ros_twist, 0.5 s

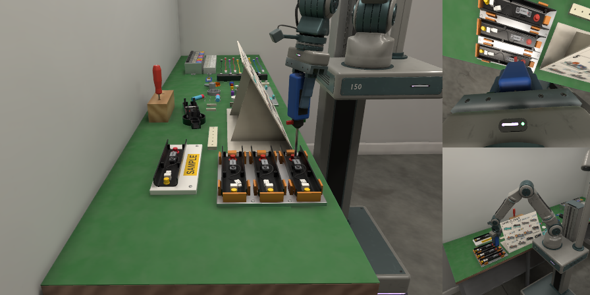R 432 -299 192, 5 -13 -99, -94 -33 0, 42. Base. Camera 1287 -482 446, -91 -1 -40, 0 100 -1

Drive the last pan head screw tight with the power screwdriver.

twist: {linear: {x: 0.001, y: -0.001, z: -0.007}, angular: {x: 0.00, y: 0.00, z: 0.00}}
gripper: {position: 0.032}
cmd_vel: {linear: {x: 0.000, y: 0.000}, angular: {z: 0.000}}
